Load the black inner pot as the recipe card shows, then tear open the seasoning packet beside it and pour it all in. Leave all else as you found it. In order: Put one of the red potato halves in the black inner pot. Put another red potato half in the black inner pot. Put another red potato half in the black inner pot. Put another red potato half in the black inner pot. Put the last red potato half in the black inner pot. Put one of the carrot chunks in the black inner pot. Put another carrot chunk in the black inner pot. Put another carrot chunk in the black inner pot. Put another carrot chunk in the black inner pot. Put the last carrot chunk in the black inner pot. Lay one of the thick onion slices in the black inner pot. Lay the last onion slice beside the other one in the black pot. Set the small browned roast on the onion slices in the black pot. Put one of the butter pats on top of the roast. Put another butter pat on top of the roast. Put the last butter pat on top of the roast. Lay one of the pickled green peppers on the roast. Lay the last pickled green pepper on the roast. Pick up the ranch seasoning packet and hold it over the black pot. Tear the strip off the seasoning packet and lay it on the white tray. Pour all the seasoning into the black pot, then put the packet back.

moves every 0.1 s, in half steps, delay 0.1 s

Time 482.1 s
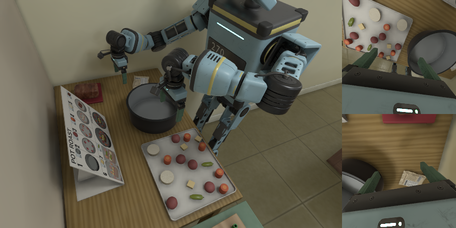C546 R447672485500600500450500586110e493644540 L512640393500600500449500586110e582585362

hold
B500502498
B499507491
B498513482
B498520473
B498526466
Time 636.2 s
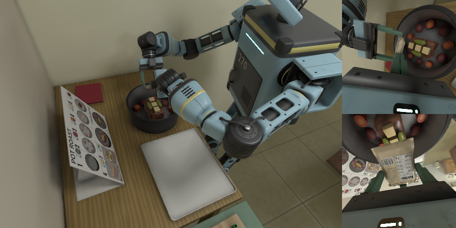C546 R494654446520569430596500527085e542645525 L496644436479567571518574435000e559611341

L504486485
hold
hold
hold
L504488487
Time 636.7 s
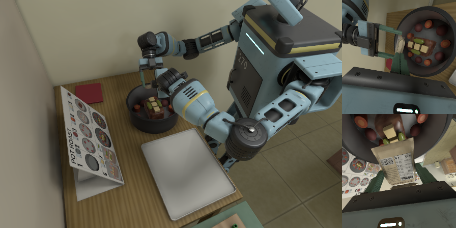C546 R494654446520569431596500527085e542645525 L497642434480567571518574435000e561610339

R500500500500498502500 L511478468498500498500e515482477
R495498497499492508500 L523480440488502498500e527470465
R491498493496486515500 L535496417477502494500e534468458
R482496491492474526500 L545518402466504491500e538468457
R476500488490462536500 L552546394458506489500e534476462
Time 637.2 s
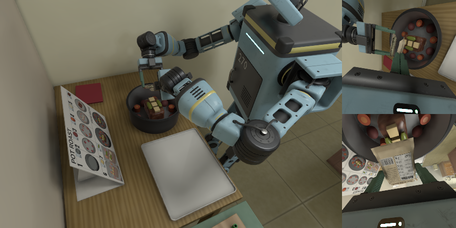C546 R493654446519570431594506532085e542644524 L501638422481573565519568429000e566604332

R469494483487452547500 L549566401452506490500e526482474
R467500481485446555500 L544586410449506488500e514494488
R466504479483442559500 L537602427452506490500e502504500
R470510478483442559500 L531610442456504489500e491514509
R480514477485444555500 L529616453458504491500e482524517
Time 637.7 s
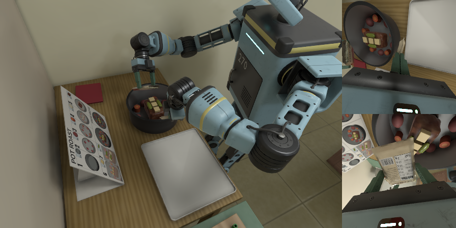C546 R485654441520569431560547564085e537638518 L514657397492595530520531407000e572601326

R488516478486450551500 L524614460462504492500e479528522
R496516476488452549500 L518610471473504494500e479534524
R502514477488454549500 L511600482483502497500
R507510479486458549500 L507582491491502497500
R513504482486460551500 L504562497
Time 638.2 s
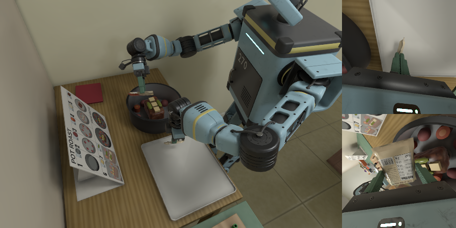C546 R482658435519569431497571570085e536636513 L519687388500600502518502402000e567609331

R518494487484464553500 L500544500
R522488488480466554500 L500532500498500502516
R523488494478466552500 L500518502
R526488498476466552500 L500506502500500500500
R529490501474468551500
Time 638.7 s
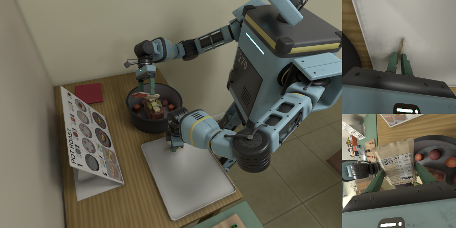C546 R487657431511566426447567551085e540643518 L520698387500600500517500402013e566615334

R531492505469468549500
R530492511467468548500
R530494513467466546500 L500496500
R531492515467464546500 L500484498
R529492518467464544500 L500468498500500500524
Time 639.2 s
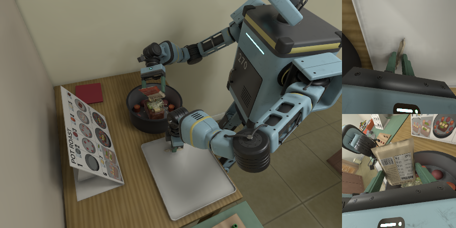C546 R495654433509546412408538510085e549654525 L520698387500600500517500402016e566615334

R525490518468466538500 L500452500
R523492519471468533500 L500440502
R518496513480476526500 L498430500e502462489
R511498508486484516500 L500430498e503460491
L500444500
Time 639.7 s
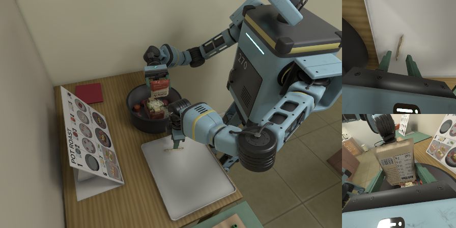C546 R501652438523527406403506478085e553658526 L520687387500600500517500402040e567609331

L500464500
R500502502500500500500 L500482500
hold
hold
hold
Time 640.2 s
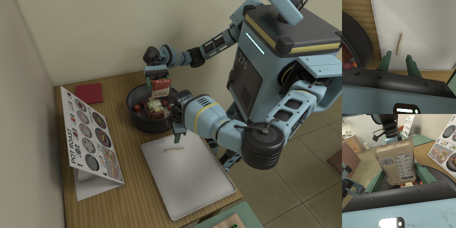C546 R502652439526524407404500473085e554658526 L520676387500600500517500402040e568604330

hold
hold
hold
hold
hold
hold
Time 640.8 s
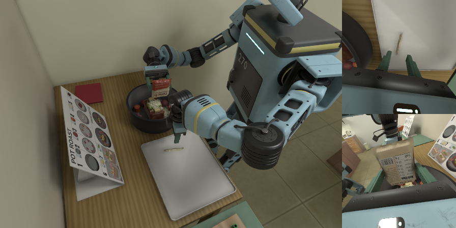C546 R502652439526524407404500473085e554658526 L520676387500600500517500402040e568604330

hold
hold
hold
R495498505504510499500
R489496510508520499500
R483496521516536497500
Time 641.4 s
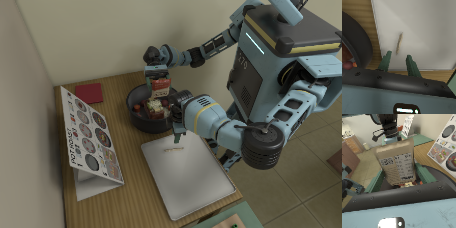C546 R502652439524525406403501475085e554658527 L520676387500600500517500402040e568604330

R474496530521550495500
R470496539527564492500
R465496548531574489500
R464498556530578485500
R461500561527580481500
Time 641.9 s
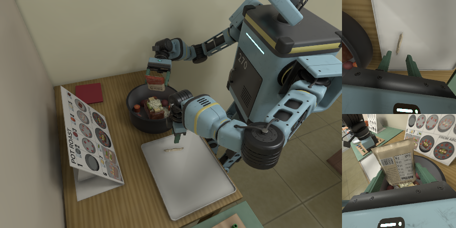C546 R495651448480545413403506525085e560659540 L520676387500600500517500402040e568604330

R462502565523582476500e494500491
R464506569518584473500
R467510570513584468500
R471514572508582464500
R475518571504580463500
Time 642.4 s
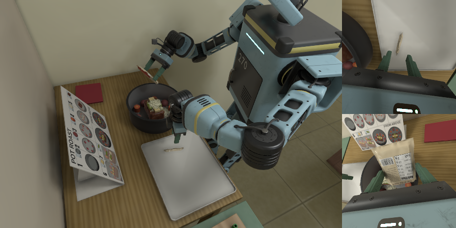C546 R486652466443569456450513586085e558658539 L520676387500600500517500402040e568604330

R477522571500580462500
R479524568500580460500
R481526568498580460500
R482530566496580460500
R484538563494580462500e467464497
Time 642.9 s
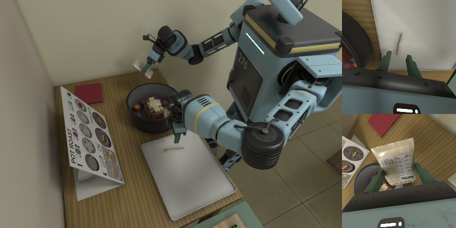C546 R480657482451587494519518597085e551655527 L520676387500600500517500402040e568604330

R485548561490580463500e468454525
R484558565487580468500e477464522
R483576559483580472500e492490503
R482592553480578477500
R483600543477570483500
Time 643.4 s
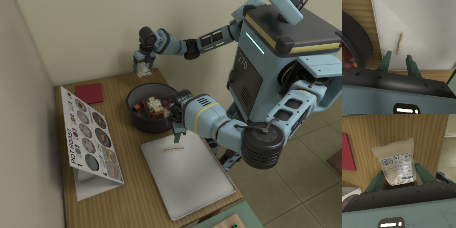C546 R475672501489599508587505549085e545647528 L520676387500600500517500402040e568604330

R483596535478558491500
R490582526483542497500
R492562515489526498500
R495546505
R498536500498502502500
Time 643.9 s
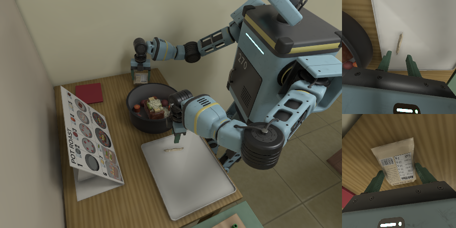C546 R472695510501600494600499502085e546650527 L520676387500600500517500402040e568604330

R500522500
R500508502500500500500
hold
hold
R500500500500500500525
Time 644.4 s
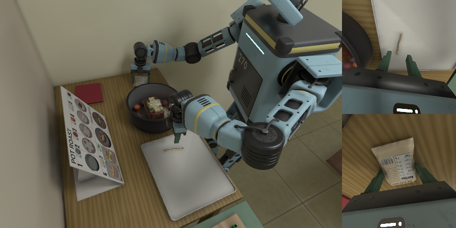C546 R472700510500600493600500501085e547651526 L520676387500600500517500402040e568604330

hold
hold
hold
hold
hold
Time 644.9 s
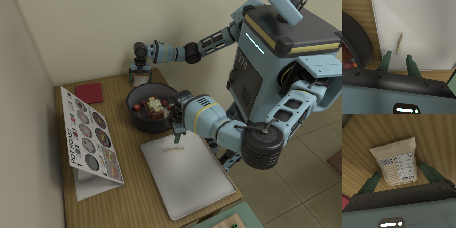C546 R472700510500600493600500501110e547651526 L520676387500600500517500402040e568604330

R500498500
R500484500
R500468500
R506450497
R511438494
R515432494
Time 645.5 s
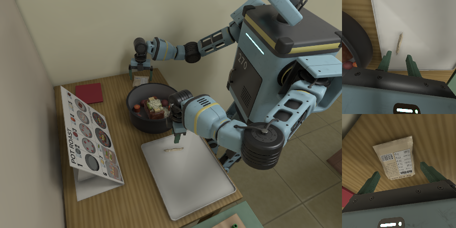C546 R472692509500600493600500501110e547651527 L520676387500600500517500402040e568604330

R519432493
R517446493
R512464496e497494509
R506482499
hold
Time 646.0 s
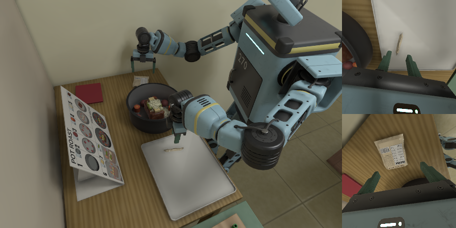C546 R476678508500600493600500501110e546650528 L520676387500600500517500402040e568604330

hold
hold
hold
hold
hold
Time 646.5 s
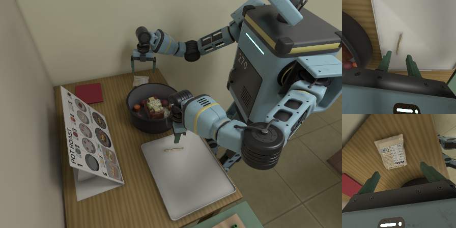C546 R476678508500600493600500501110e546650529 L520676387500600500517500402040e568604330

hold
hold
hold
hold
hold
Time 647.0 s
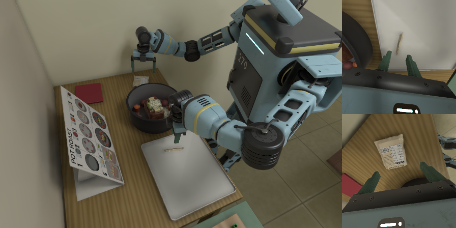C546 R476678508500600493600500501110e546650529 L520676387500600500517500402040e568604330

done
